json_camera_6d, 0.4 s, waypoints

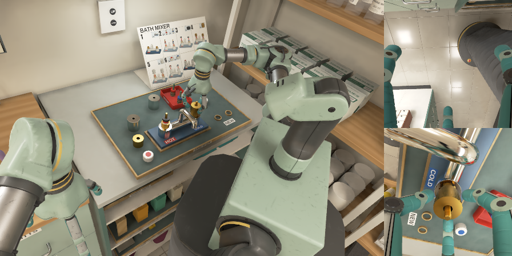R 17 -93 1097, -14 71 69, -45 -67 59, 50, tips 0 -33 147, 28 17 147, -29 17 146. L -251 193 541, -14 71 69, 42 -59 69, 142, tips 0 82 147, 71 -41 147, -71 -41 147. Base. Camera 818, 14 -71 -69
{"right": {"position": [0.017, -0.093, 1.097], "rotation": [-0.880, 0.231, -0.414, -0.453, -0.669, 0.590], "gripper": 0.050, "thumb": [0.000, -0.033, 0.147], "index": [0.028, 0.017, 0.147], "middle": [-0.029, 0.017, 0.146]}, "left": {"position": [-0.251, 0.193, 0.541], "rotation": [-0.899, -0.385, 0.210, 0.415, -0.594, 0.689], "gripper": 0.142, "thumb": [0.000, 0.082, 0.147], "index": [0.071, -0.041, 0.147], "middle": [-0.071, -0.041, 0.147]}, "base": [0.000, 0.000, 0.000]}

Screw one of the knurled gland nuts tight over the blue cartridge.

{"right": {"position": [0.017, -0.093, 1.097], "rotation": [-0.900, 0.201, -0.387, -0.413, -0.678, 0.609], "gripper": 0.023, "thumb": [0.000, -0.027, 0.147], "index": [0.022, 0.012, 0.147], "middle": [-0.019, 0.011, 0.146]}, "left": {"position": [-0.250, 0.193, 0.541], "rotation": [-0.899, -0.386, 0.209, 0.416, -0.594, 0.689], "gripper": 0.142, "thumb": [0.000, 0.082, 0.147], "index": [0.071, -0.041, 0.147], "middle": [-0.071, -0.041, 0.147]}, "base": [0.000, 0.000, 0.001]}
